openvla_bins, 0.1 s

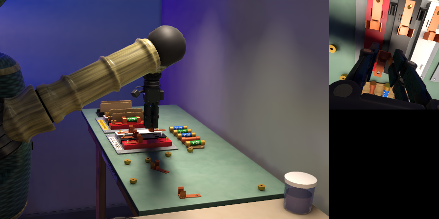R -55 52 1832, -3 97 25, -20 -25 95, 30. Base. Camera 621, 3 -97 -26

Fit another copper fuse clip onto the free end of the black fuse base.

127 129 136 128 123 126 62 128 128 128
